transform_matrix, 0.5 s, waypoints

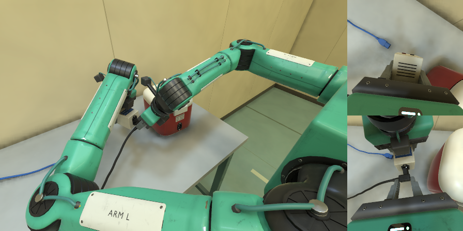R 556 199 142, 57 22 -79, 35 -94 0, 31. L 673 234 118, 25 10 -96, 33 -94 -1, 56. Camera 141 416 555, 58 -51 -63, -64 -77 2
right matrix: 0.744 0.350 0.570 0.556 0.276 -0.937 0.216 0.199 0.609 -0.004 -0.793 0.142; gripper: 0.031
left matrix: 0.911 0.332 0.245 0.673 0.318 -0.943 0.095 0.234 0.263 -0.009 -0.965 0.118; gripper: 0.056

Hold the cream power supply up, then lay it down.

right matrix: 0.743 0.350 0.570 0.564 0.274 -0.937 0.217 0.202 0.610 -0.005 -0.792 0.142; gripper: 0.000
left matrix: 0.911 0.332 0.244 0.673 0.318 -0.943 0.095 0.234 0.262 -0.009 -0.965 0.119; gripper: 0.046
